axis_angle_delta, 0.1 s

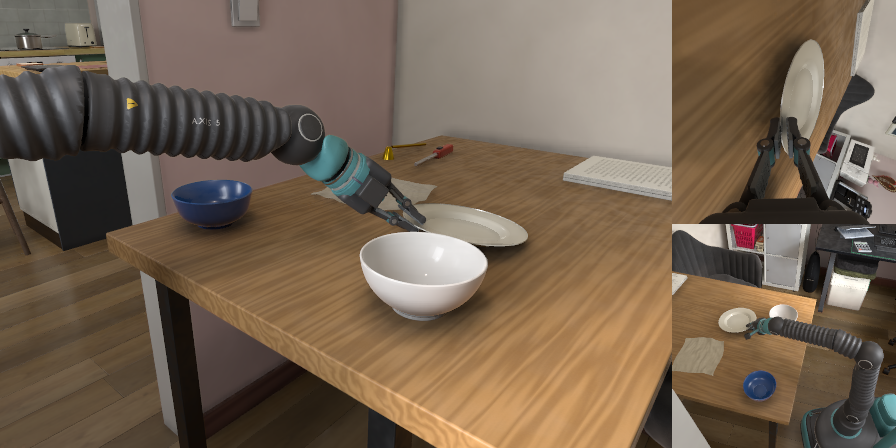R 551 -401 42, 50 -60 -62, 40 -48 78, 7. Camera -169 -537 322, 87 32 -37, 34 -94 0

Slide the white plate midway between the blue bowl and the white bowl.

position: -2.5 3.8 0.0; rotation: 0.66 0.68 0.33 0.6; gripper: 0.0
